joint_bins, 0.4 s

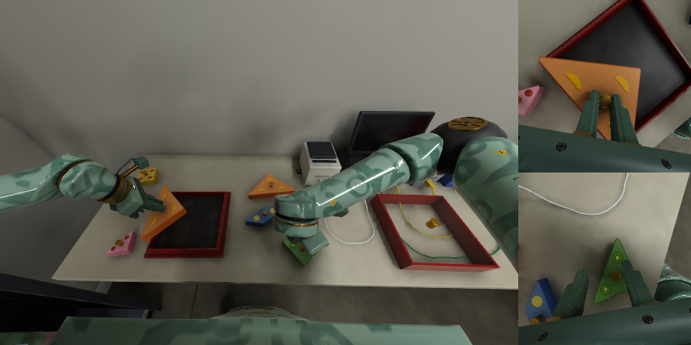R joints 91 20 -114 128 -151 118 134, 316 -134 954, 18 -35 -92, -89 -46 0, 44. L joints 81 80 -98 123 -118 61 -22, 391 307 969, 23 -29 -93, -77 -64 1, 15. Torso joints 393. Base. Head 1 49. Camera 126 2 1427, 66 1 -75, 2 -100 0

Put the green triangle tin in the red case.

128 128 128 128 128 128 128 102 126 127 127 127 127 126 129 0 128 128 128 128 128 128
